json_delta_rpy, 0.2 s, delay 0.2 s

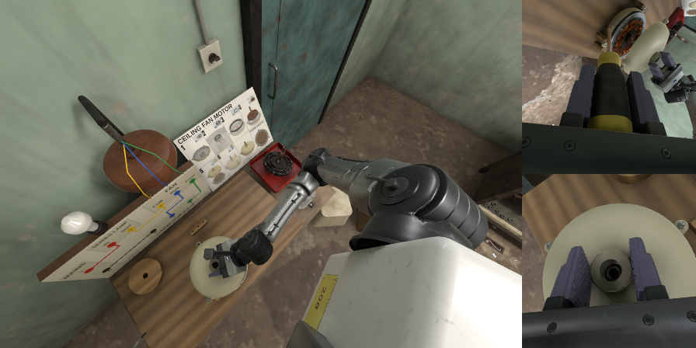R 322 20 999, 52 63 -57, 77 -64 -1, 39. L 374 383 1064, 9 -70 -71, 24 -67 70, 29. Base. Camera 193 -52 1675, 23 -37 -90, -85 -53 0

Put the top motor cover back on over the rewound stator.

{"right": {"position": {"x": -0.1, "y": 0.1, "z": -23.6}, "grip": 0.00}, "left": {"grip": 0.00}}
